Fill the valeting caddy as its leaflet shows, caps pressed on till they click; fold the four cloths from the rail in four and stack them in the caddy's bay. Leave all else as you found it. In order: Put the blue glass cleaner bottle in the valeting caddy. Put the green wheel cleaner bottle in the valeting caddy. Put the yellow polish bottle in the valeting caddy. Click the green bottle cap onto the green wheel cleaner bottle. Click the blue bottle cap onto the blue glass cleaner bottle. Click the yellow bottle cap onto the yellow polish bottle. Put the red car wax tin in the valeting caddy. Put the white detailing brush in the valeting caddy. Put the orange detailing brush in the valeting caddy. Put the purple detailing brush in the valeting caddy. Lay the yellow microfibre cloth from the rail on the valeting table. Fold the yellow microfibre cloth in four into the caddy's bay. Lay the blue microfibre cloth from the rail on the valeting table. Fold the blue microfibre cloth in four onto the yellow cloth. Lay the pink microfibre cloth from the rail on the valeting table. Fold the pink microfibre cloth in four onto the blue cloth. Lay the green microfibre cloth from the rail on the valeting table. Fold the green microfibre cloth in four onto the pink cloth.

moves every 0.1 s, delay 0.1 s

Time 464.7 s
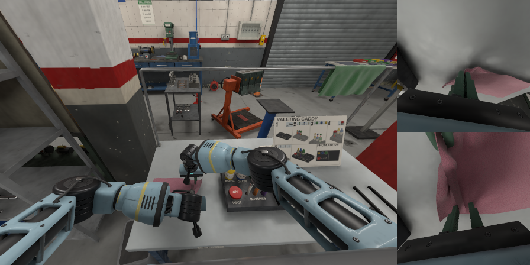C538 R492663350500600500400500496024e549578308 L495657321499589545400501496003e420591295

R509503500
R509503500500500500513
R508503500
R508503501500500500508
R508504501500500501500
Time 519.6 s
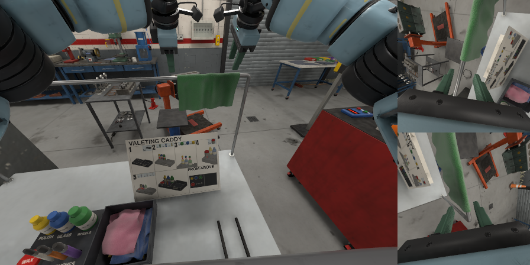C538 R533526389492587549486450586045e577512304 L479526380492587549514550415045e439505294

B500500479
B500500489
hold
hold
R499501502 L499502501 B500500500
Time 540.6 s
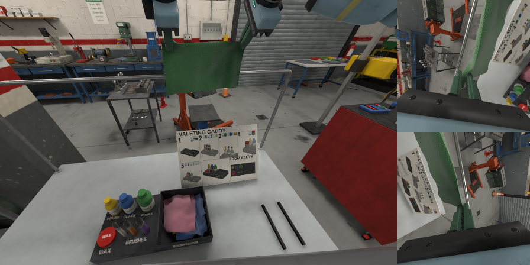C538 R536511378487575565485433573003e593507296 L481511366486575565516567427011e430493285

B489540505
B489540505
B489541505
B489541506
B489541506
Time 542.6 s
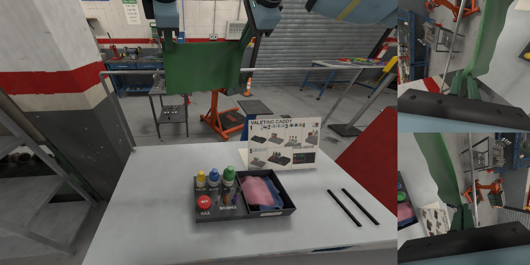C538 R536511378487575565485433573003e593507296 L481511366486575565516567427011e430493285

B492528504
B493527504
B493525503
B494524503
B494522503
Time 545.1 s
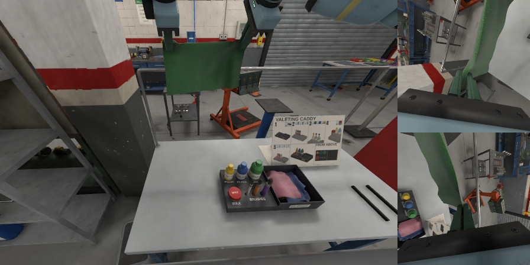C538 R536511378487575565485433573003e593507296 L481511366486575565516567427011e430493285

R493520498500501500500 L492521500500501500500
R489528498 L488529501500502500500
R486537498499502500500 L485537501
R484542497 L484541501499502500500e475511502
R484543496500502500500 L484543500499502500500
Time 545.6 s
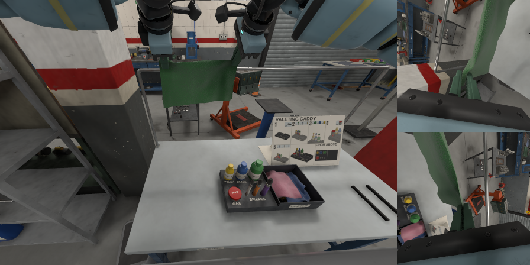C538 R530525377488575565486434574003e595511298 L475526367488575565514566427011e421497287

R484544496 L484542500500502500500
R484543497499501500500 L484543500500502500500
R484544497499502500500 L483543501499502500500e478516502
R484543497e493512508 L483544501499502500500e480516501
R484544496500502500500 L483544500499502500500e481518502
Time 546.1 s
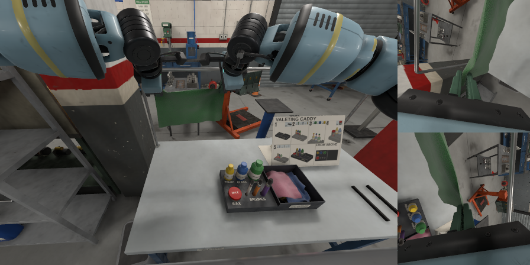C538 R522549375490575565489434575003e594519302 L466549367490575565511566425011e408505288

R484541496500502500500 L483542500500502500500e482518501
R484545496499502500500 L483545500499502500500e483520502
R484543497 L484542501500502500500e484519502
R484544497500502500500 L483543501500502500500e484521502
R484545496 L482544501e482529503
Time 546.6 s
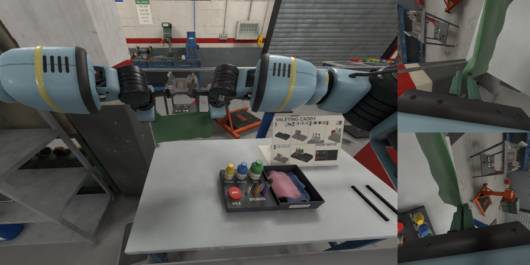C538 R513572374492576565491435575003e589527307 L457572367492576565508565425011e399515289

R484541496500502500500 L482541501500502500500e482533501
R484543496 L483544500e483534500
R484543497500502500500 L483544500500502500500e485531499
R486544497 L484544500499502500500e486532499
R487540497500502500500 L484539500e486535497
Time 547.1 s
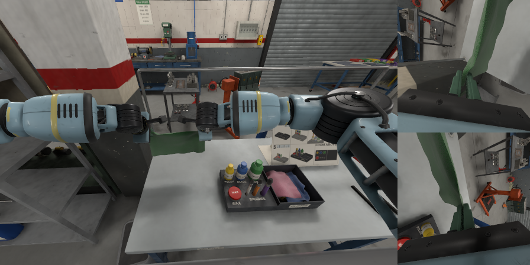C538 R504596372495576565494435576003e580538312 L448596368495576564506565424011e390532290

R488536496 L487536499500501500500e487538495
R491535494499501500500 L489536497e489539494
R495535493 L493536495500501500500e491538494
R497535492 L496535493e493538494
R499534491 L498533492e495537493
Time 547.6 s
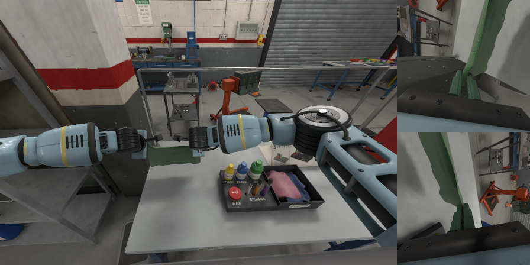C538 R500616369496577564496436577003e573549314 L443616366497577564504564423012e384552287

R500530490 L499530491e497534492
R501527489 L499526489e498530491
R501525487 L500525487e498527490
R501523485 L500523485e498525489
R501521483 L500521483e497523488
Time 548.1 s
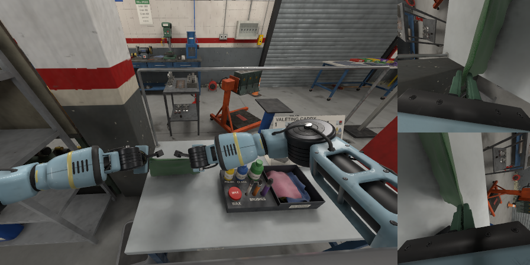C538 R500631363496577564496436577003e571558314 L443631360497577564504564423012e382569283

R501520481 L500520481500499500500e497523487
R502519480 L500519480e497522486
R502518480 L501518480e498521485
R502519480 L501518481e498521485
R501518481 L500518481500500501500e499521484
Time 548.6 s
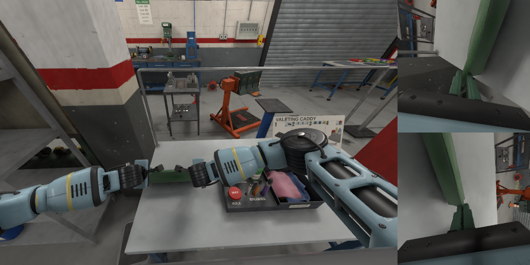C538 R500642353496577564496436577003e571565313 L443642350497577564505564423012e380581276

R501519481 L500519481e499521483
R501516482 L501517481e499519483
R502518481 L501518481e499519483
R502516481 L500516482e500518482
R501514481 L500514481e500516481
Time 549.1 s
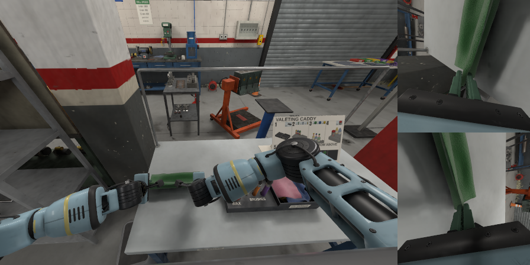C538 R501651343496577564496436577003e571572311 L444651340497577564504564423012e380592266

R501513481 L500513480e500516480
R502514480 L500514480e500516480
R502511481 L500512481e501515481
R501508483 L500508483e501513481
R501506483 L500506483e502511481
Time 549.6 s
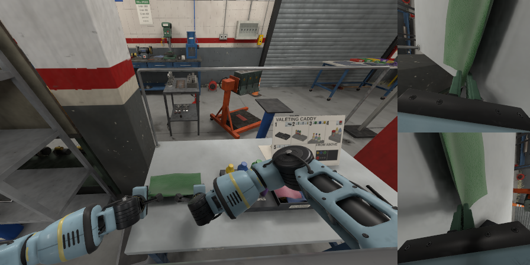C538 R501658332496577564496436577003e570578310 L444658329497577564504564423012e380600256

R502504483 L500505484e502510482
R502502486 L500502486e501508484
R501503488 L501502487500500501500e501507487
R501501492 L500500492e501505491
R501500495 L500500495e501504493
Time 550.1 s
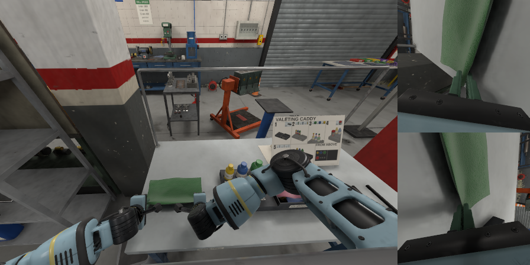C538 R502660325496577564496436577003e569581309 L445660322497577564504564423012e380606247

hold
hold
hold
R500500500500500500517 L499501500500500500512
hold
hold
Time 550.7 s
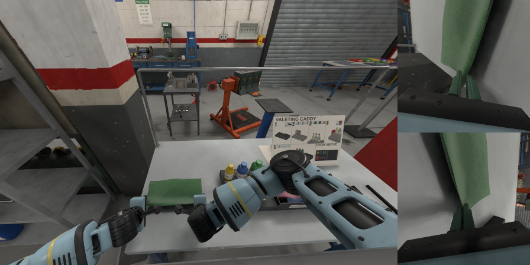C538 R502660324496577564496436577003e569581308 L445660321497577564504564423017e381606245

hold
hold
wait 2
R500499498 L501499498
R500498496 L501497496e502504493
R501496492 L500495492e502506487
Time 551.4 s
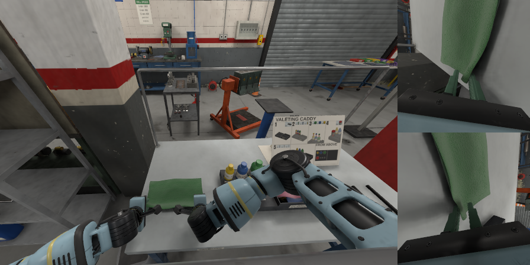C538 R502660324496577564496436577020e569581308 L445660321497577564504564423024e381606245

R501494489500500500503 L500494488500500500503e502507484
R501492489499499499500 L500493486499500501500e503507485
R501491493498497497504 L500492487497501503503e504506489
R501491503495494494500 L500493492494503506500e504503500
R502492511492492491500 L499495496491505509500
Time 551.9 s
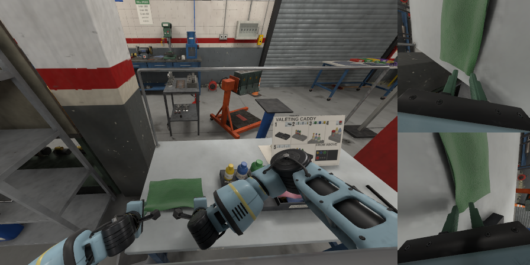C538 R502656319496578563493437577025e569580309 L445656315496578563502563422027e382610238

R502492515491491490500 L498495498490505510500
R502492516491490490503 L498495498490505510503
R502492515491490491500 L499495497489505510500
R502492515491490491500 L498495497489505510500
R502492515491490490500 L498494498490505510500
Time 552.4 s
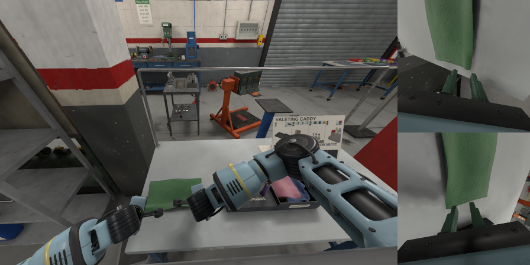C538 R503652326501587550470453583028e570569312 L444653313487586549484547413030e385610246

R502491516491490490504 L498494498490505509500
R502491516491490490500 L498494498489505509500
R503491516491490490500 L498494497489506510504e508497520
R503491515491490490500 L498494497490506510500e508497520
R503491515491489491504 L498494498490505510504e509498518
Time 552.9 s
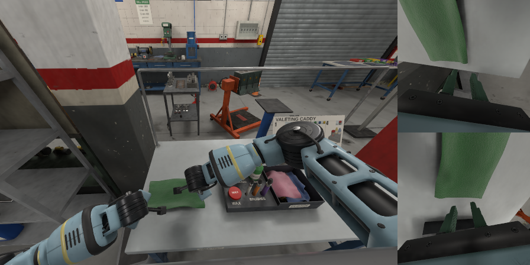C538 R504647335510593536447475581032e567560314 L443650312475590535467526409031e389610255

R502492515491490491500 L499494498490505510500e510497519
R502491516492490491500 L500493499490506509500e506489524
R501494513492489493500 L503496499491508507500e503486523
R499496511492487496503 L506496501493510504503e502488518
R497499510492486499500 L511498502495512501500e501492512
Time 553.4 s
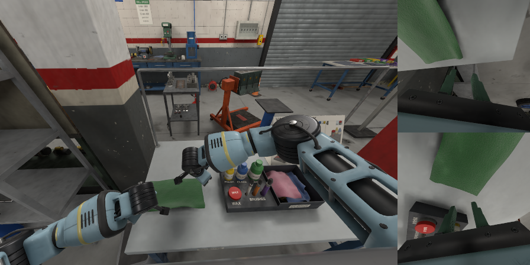C538 R505643342519595523430497571036e562556314 L442647311462590523454503411035e392606266

R496503508492486502500 L514499503497515499500
R494503507493486504500 L516499504497516497500
R494503507493485504503 L517499505497516497503
R495503507493485504500 L517500504497516497500
R495503507492486503500 L517500504497516497500
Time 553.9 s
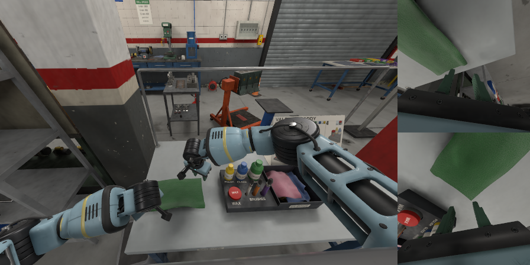C538 R503644347511598513413503550042e563558314 L450646312470592526432498427041e393603271

R495503507492486503500 L517499504497516497500
R494503506493485504503 L516500504497516498503
R495503506493485504500 L516500503497516498500
R495503506493486503500 L518500504497516497500
R495503505493487503500 L520500504497515497500e505495509
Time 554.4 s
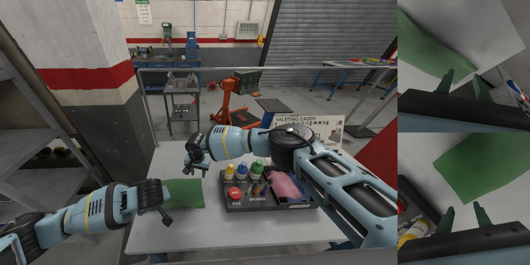C538 R500645350503600501403502524045e561563314 L458646314482594528413498451044e395601274

R496504503494487503503 L524501504498515498503
R497503503496490502500 L529502505498512498500
R497504501498494500500 L534503506497510499500
R497504500499496500500 L537503507497509499500
R498504499499496500500 L540504507498509499500
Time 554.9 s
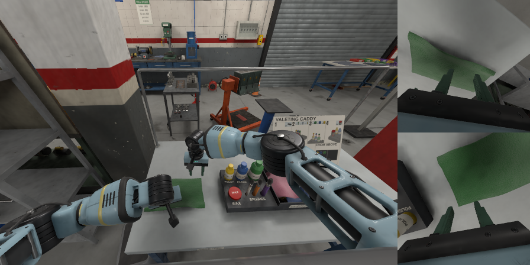C538 R498647352500600492400500505048e556567313 L472647317492596527404500474047e402601280

R498504499499496500500 L540505507498509499500
R497504499499495500503 L539505507498508500503e533499515
R498504499499496500500 L535504507498507500500
R498503499499497500500 L530503506498507499500
R499502499499498500500 L522502504499505499500
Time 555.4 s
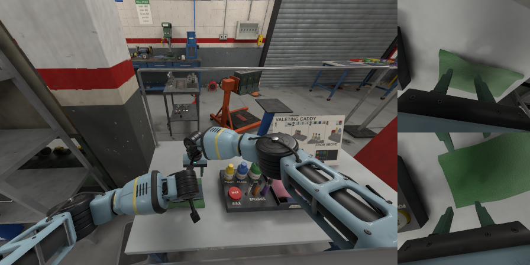C538 R497649351500600490400500497051e554568312 L493649320496597523401499489050e420602287

R499501499500498500500 L513501502500503499500
L506501501
hold
L500500500
hold
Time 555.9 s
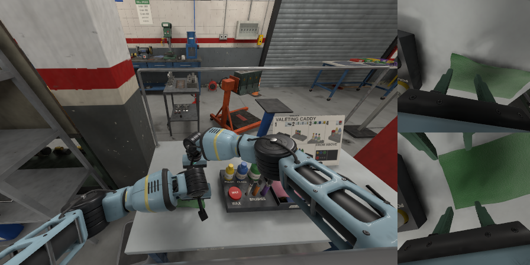C538 R497650351501599490400500494051e553569312 L500650321499597523400500494050e425602289

hold
hold
L499500500
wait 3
R500502500 L501502500
R501505500 L502505499500500501500
R503510499499500501500 L505510499
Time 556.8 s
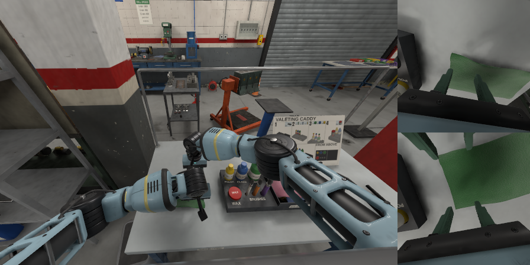C538 R497650351501599490400500494051e553569312 L500650322499597523400500494050e425602288

R504513498499500502503 L507514499500500502500
R504515498499500502500 L508516498
R504515498499500502500 L508516498501501502500
R504515498499500502500 L507515499
R504514498500500502500 L507514499501500501500
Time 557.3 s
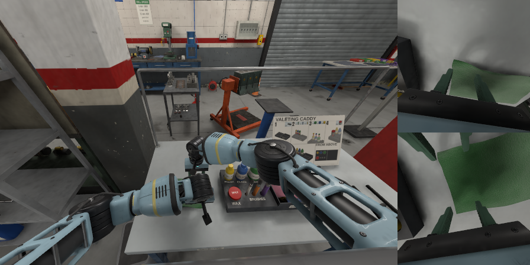C538 R498657350498599488400497494054e554573311 L503657321496597523400497494050e430604287

R503510499500500501500 L504511499
R501508500 L502508499
R499507500 L501506500
R500506500 L500506500
R501504500 L500505500
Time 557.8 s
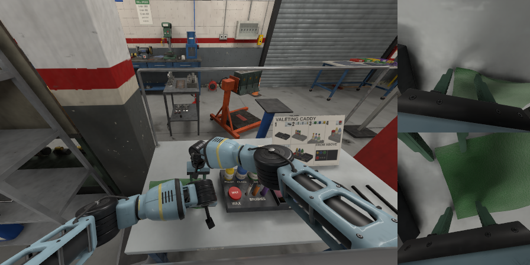C538 R500662350496599487400495494054e554577309 L505662321495597524400496494050e433606286

R500504500 L500505499
R500504500 L500504500
R500505500 L500505500499500501503
L500505500499500501503
hold
